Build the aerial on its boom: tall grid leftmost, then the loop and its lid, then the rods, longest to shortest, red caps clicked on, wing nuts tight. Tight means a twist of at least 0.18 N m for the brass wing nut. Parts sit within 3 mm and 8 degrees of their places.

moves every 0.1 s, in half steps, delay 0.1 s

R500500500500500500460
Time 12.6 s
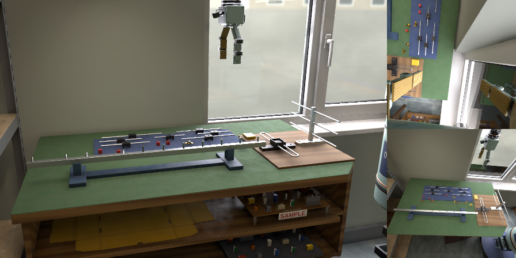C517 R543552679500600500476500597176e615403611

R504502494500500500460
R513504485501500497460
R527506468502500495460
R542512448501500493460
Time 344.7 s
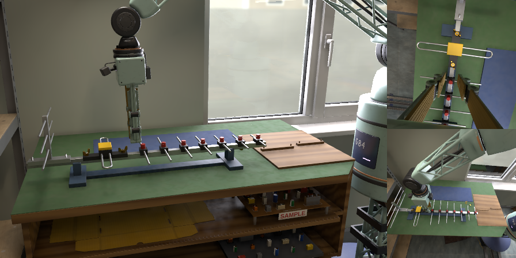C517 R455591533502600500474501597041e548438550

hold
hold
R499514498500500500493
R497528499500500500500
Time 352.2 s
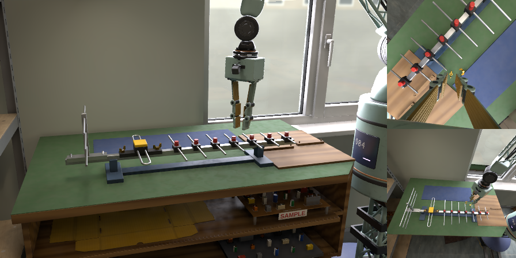C517 R548599587499600499422500563027e581400585

R503534501
R500518500
R500510500
R500506500
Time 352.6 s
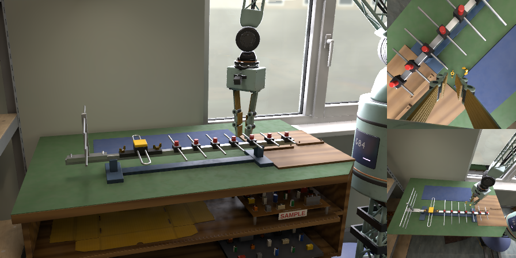C517 R549606588500600500422500562027e574406585

R500502500
hold
hold
hold
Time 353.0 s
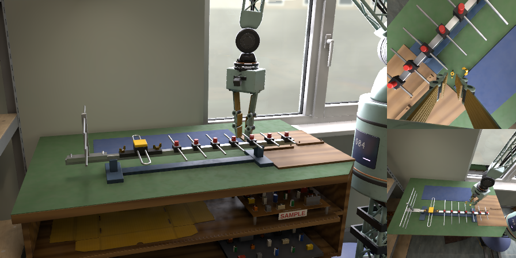C517 R549607588500600500422500562027e573407585

R498510501500500500493
R498522501
R496534502
R499538503500498500500
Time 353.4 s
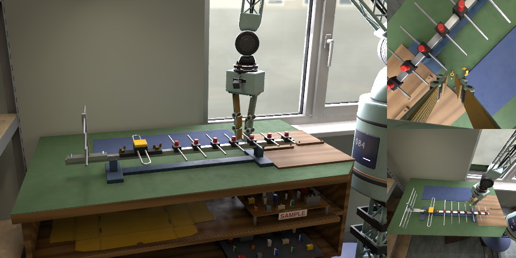C517 R549610588500600500422500562020e572409586

R499532503
R500520500
R500508500
R500502500
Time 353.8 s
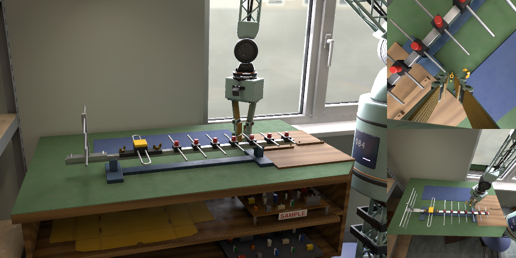C517 R549616588500600500421500562020e566414586

R500500500
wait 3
R500500500500500500480
hold
hold
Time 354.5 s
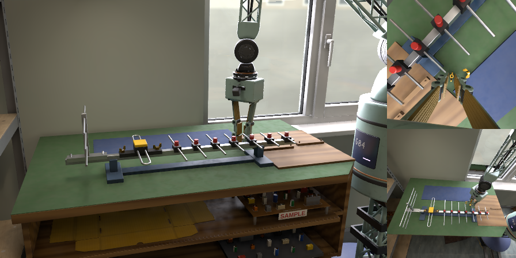C517 R549616588500600500421500561020e566415586

hold
hold
hold
R500494500
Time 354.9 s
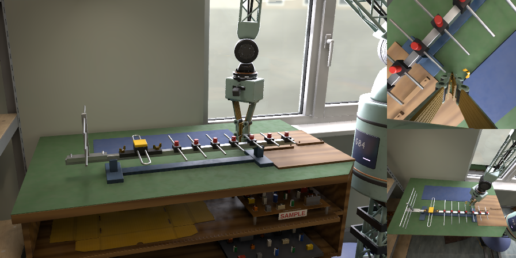C517 R549616588500600500421500561003e566415586

R500482500
R500460500
R500434500
R497422497
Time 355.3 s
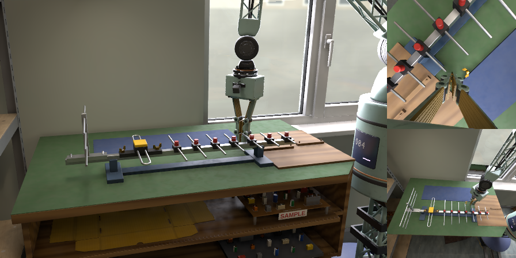C517 R549612588500600500421500561003e569411586

R488424492
R471440485499490498500
R453456475499472498500
R430472464500456500500
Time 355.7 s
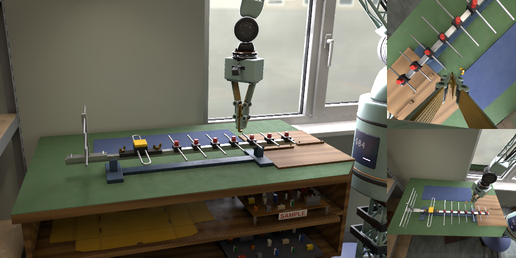C517 R546596587500600500420500559003e582400583

R409484450500446500500
R394490441500440500500
R388490439499438503500
R388490439497438503500
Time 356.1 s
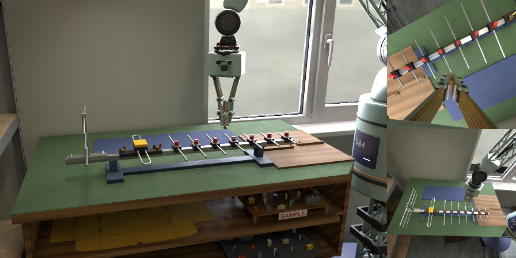C517 R528592577502600501403502526003e579401576

R388490439496438506500
R390492438495438504500
R391490440497438503500
R388490439498438505500
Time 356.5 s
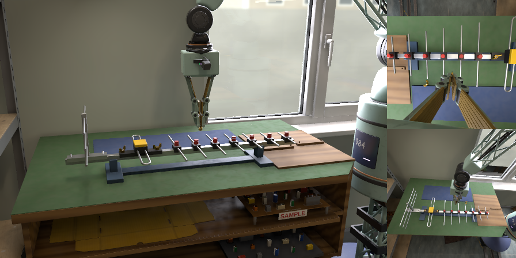C517 R508590566502600501401502486003e571408568

R388492439498438505500
R391492440498440505500
R395492445497442503500
R407492450495448504500
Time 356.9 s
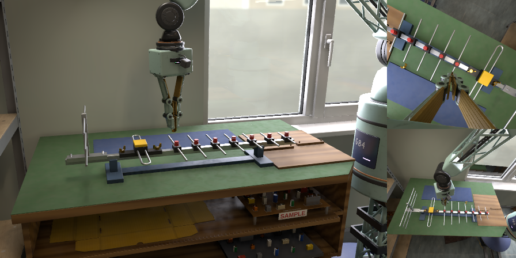C517 R482587552502600501420503439003e562418560

R421496457496454506500
R424500460498458505500
R417500454498456505500
R415504453499456503500
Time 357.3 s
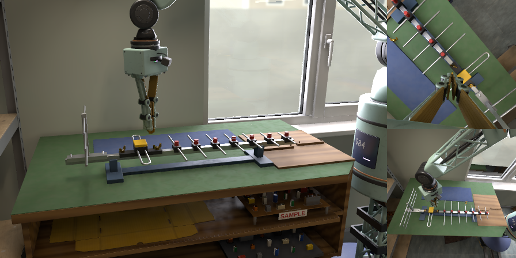C517 R464585542501600501447501415003e555428555

R422506459497462503500
R430508464498466505500
R436510466498464505500
R438512467498464505500
